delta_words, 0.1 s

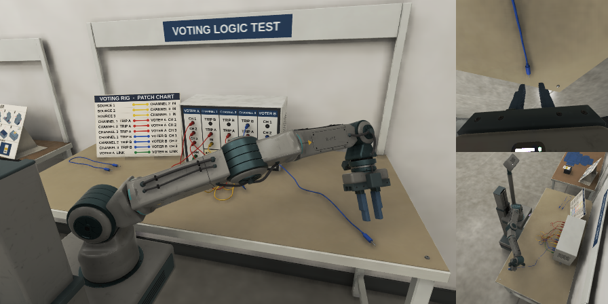R 371 472 642, 10 87 -48, 98 0 21, 27. Base. Camera 544, -2 39 92, 100 4 0

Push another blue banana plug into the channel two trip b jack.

R left 1 down 4 tipaway 0 B500500500
